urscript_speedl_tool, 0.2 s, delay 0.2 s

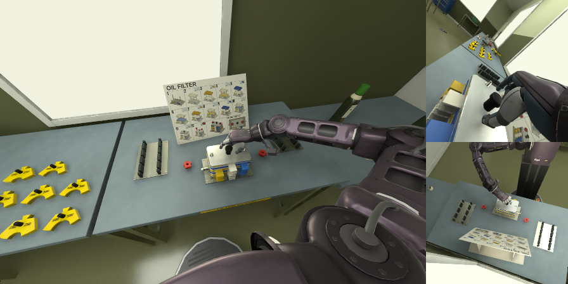R 64 452 340, -34 94 6, -93 -35 9, 38, tips 13 5 104, 13 74 106, 5 36 61, -9 34 53, -18 32 49. Base. Head -20 50. Camera 601, 0 77 64, 100 0 0

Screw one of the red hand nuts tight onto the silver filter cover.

speedl(in_tool([-0.004, 0.006, -0.017, 0.00, 0.00, 0.00]), a=5)
rq_move(139)
set_thumb([0.000, 0.000, 0.000])
set_index([0.000, 0.000, 0.000])
set_middle([0.000, 0.000, 0.000])
set_ring([0.000, 0.000, 0.000])
set_little([0.000, 0.000, 0.000])
set_base([0.000, 0.000, 0.00])
set_head([0.00, 0.00])
